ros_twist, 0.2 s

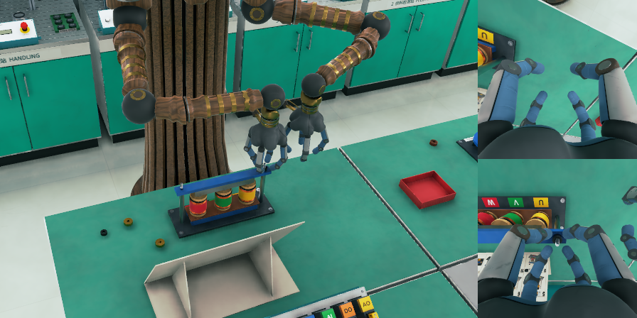R 594 124 199, 0 0 -100, 64 77 0, 37, tips 0 -28 179, 28 0 178, 0 28 178, -28 0 178. L 517 302 168, 0 0 -100, -95 32 0, 75, tips 0 48 179, 48 0 179, 0 -47 179, -48 0 179. Base. Camera 1941 -467 1478, -71 26 -65, 30 95 6

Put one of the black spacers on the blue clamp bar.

right_twist: {linear: {x: -0.002, y: -0.014, z: 0.091}, angular: {x: -0.01, y: 0.00, z: -0.07}}
right_gripper: {position: 0.037}
right_thumb: {thumb_x: 0.000, thumb_y: 0.000, thumb_z: 0.000}
right_index: {index_x: 0.000, index_y: 0.000, index_z: 0.000}
right_middle: {middle_x: 0.000, middle_y: 0.000, middle_z: 0.000}
right_ring: {ring_x: 0.000, ring_y: 0.000, ring_z: 0.000}
left_twist: {linear: {x: 0.019, y: -0.039, z: 0.047}, angular: {x: -0.01, y: 0.01, z: -0.07}}
left_gripper: {position: 0.074}
left_thumb: {thumb_x: 0.000, thumb_y: -0.005, thumb_z: 0.000}
left_index: {index_x: -0.007, index_y: 0.000, index_z: 0.000}
left_middle: {middle_x: 0.000, middle_y: 0.005, middle_z: 0.000}
left_ring: {ring_x: 0.000, ring_y: 0.000, ring_z: 0.000}
cmd_vel: {linear: {x: 0.000, y: 0.000}, angular: {z: 0.00}}
